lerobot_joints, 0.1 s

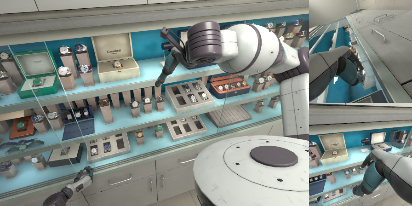R joints 147 34 -71 120 -101 104 -54, 568 19 1487, 37 43 -82, 83 -55 9, 53, tips 21 8 154, 21 108 155, 8 55 93. L joints 30 68 -28 91 -12 25 -10, 733 486 835, 96 2 -27, -2 100 1, 13, tips 21 -39 153, 30 -74 153, 6 -70 154. Torso joints 468. Camera 13 215 1768, 79 -23 -57, -30 -95 -4
{"right_j1.pos": 146.9, "right_j2.pos": 33.7, "right_j3.pos": -70.6, "right_j4.pos": 119.8, "right_j5.pos": -100.8, "right_j6.pos": 104.3, "right_j7.pos": -53.6, "right_grip.pos": 45, "right_thumb_x.pos": 21.3, "right_thumb_y.pos": 7.7, "right_thumb_z.pos": 153.5, "right_index_x.pos": 21.3, "right_index_y.pos": 108.2, "right_index_z.pos": 154.7, "right_middle_x.pos": 8.5, "right_middle_y.pos": 54.5, "right_middle_z.pos": 92.5, "left_j1.pos": 29.8, "left_j2.pos": 67.7, "left_j3.pos": -27.6, "left_j4.pos": 91.0, "left_j5.pos": -12.4, "left_j6.pos": 25.2, "left_j7.pos": -9.6, "left_grip.pos": 11, "left_thumb_x.pos": 21.3, "left_thumb_y.pos": -38.6, "left_thumb_z.pos": 153.2, "left_index_x.pos": 29.6, "left_index_y.pos": -73.9, "left_index_z.pos": 153.4, "left_middle_x.pos": 6.0, "left_middle_y.pos": -69.8, "left_middle_z.pos": 153.7, "t1.pos": 468.3}

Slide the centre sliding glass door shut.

{"right_j1.pos": 146.8, "right_j2.pos": 34.1, "right_j3.pos": -70.5, "right_j4.pos": 119.9, "right_j5.pos": -100.8, "right_j6.pos": 104.2, "right_j7.pos": -53.7, "right_grip.pos": 45, "right_thumb_x.pos": 21.3, "right_thumb_y.pos": 7.8, "right_thumb_z.pos": 153.5, "right_index_x.pos": 21.3, "right_index_y.pos": 108.4, "right_index_z.pos": 154.7, "right_middle_x.pos": 8.5, "right_middle_y.pos": 54.4, "right_middle_z.pos": 92.1, "left_j1.pos": 31.1, "left_j2.pos": 66.5, "left_j3.pos": -29.9, "left_j4.pos": 95.3, "left_j5.pos": -13.9, "left_j6.pos": 20.4, "left_j7.pos": -8.9, "left_grip.pos": 0, "left_thumb_x.pos": 24.3, "left_thumb_y.pos": -64.6, "left_thumb_z.pos": 144.2, "left_index_x.pos": 29.9, "left_index_y.pos": -66.6, "left_index_z.pos": 151.0, "left_middle_x.pos": 6.5, "left_middle_y.pos": -66.2, "left_middle_z.pos": 151.3, "t1.pos": 468.2}
